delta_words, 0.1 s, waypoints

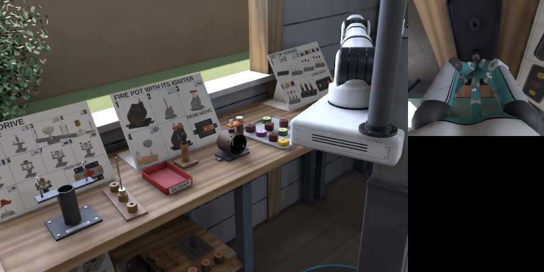R 659 551 1796, -4 100 -6, 32 7 94, 0, tips 0 -10 143, 8 -2 143, 4 5 142, -5 5 141, -8 -3 142. Base. Camera 665, -3 40 92, 100 7 0

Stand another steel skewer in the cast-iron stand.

R right 0 tipaway 1 open 3t500498500i501500500m502501500r500501500l499500500 B500499500
